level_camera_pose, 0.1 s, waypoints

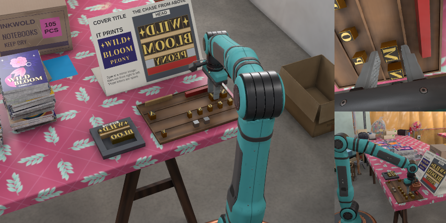R 165 1338 1611, 0 100 0, -41 0 91, 35. Camera 1378, 0 66 75, 100 1 0
R541834653500600500459500591035

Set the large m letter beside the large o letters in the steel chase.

R541836653500600501458499591035
